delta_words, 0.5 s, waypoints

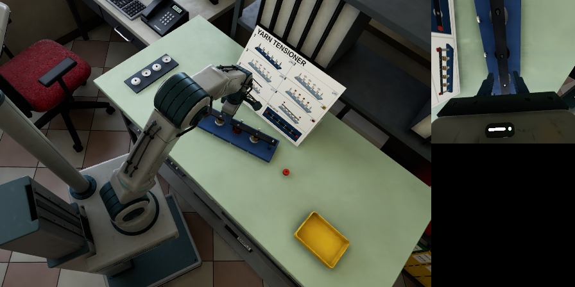R 128 933 597, 0 100 0, -47 0 -88, 42. Base. Camera 1040, 7 89 45, 100 -7 0

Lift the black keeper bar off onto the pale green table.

R down 21 near 2 tipaway 0 B500500500
